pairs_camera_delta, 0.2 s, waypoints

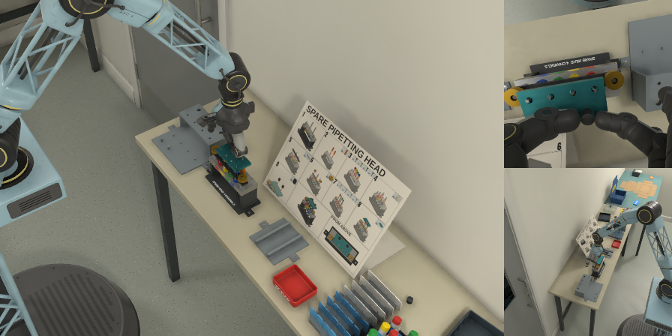R -56 -62 1933, -2 66 75, -39 -70 60, 16, tips 0 -21 157, 30 97 176, 0 18 160, -30 95 176. Base. Camera 1509, 0 -69 -72

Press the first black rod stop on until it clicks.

position x=+0 y=-5 z=-6 rotation rx=-1.0 ry=+0.4 rz=-0.3 grip=+1 thumb thumb_x=+0 thumb_y=-1 thumb_z=+0 index index_x=+0 index_y=+16 index_z=-9 middle middle_x=+0 middle_y=+0 middle_z=+0 ring ring_x=+0 ring_y=+17 ring_z=-10 | base forward=+0 left=+0 turn_left=+0.0
